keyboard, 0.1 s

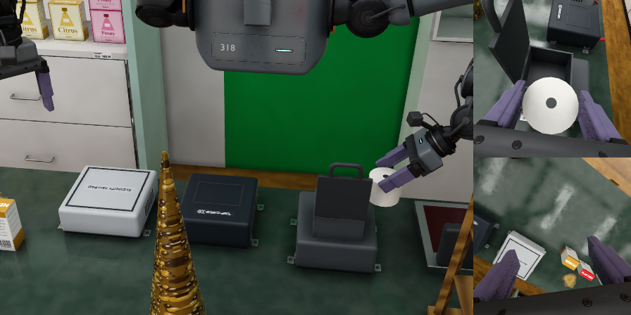R -385 501 915, 3 100 -5, -81 0 -59, 94. L 324 732 1047, -72 69 10, 13 0 99, 71. Camera 960, 0 55 84, 100 0 0

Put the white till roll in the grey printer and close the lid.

L> a2 x10
